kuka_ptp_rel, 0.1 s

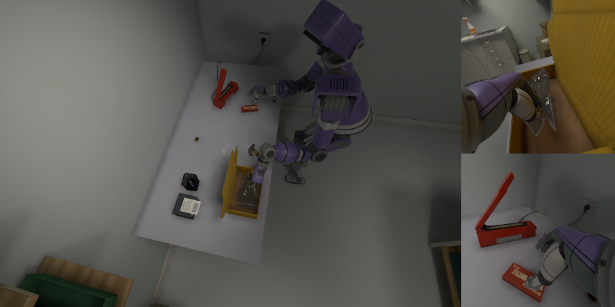R joints 32 7 -40 110 -34 -99 102, 471 -90 857, 41 12 -90, 44 -90 8, 68, tips 15 5 125, 24 89 126, 6 88 125, -10 40 66. L joints 14 15 28 115 -13 -88 80, 357 502 852, 35 4 -94, 16 -99 2, 0, tips 15 -37 124, 23 -49 125, 7 -49 125, -10 -43 55. Torso joints 468. Base. Camera 275 896 1972, 18 -43 -89, -96 -25 -8

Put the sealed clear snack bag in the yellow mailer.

R: PTP_REL {A1 -0.63, A2 -0.96, A3 0.52, A4 -0.66, A5 -0.33, A6 -0.55, A7 1.35}
R: GRIP(68.5)
L: PTP_REL {A1 -0.03, A2 -0.55, A3 -0.42, A4 -2.58, A5 -0.83, A6 3.03, A7 0.97}
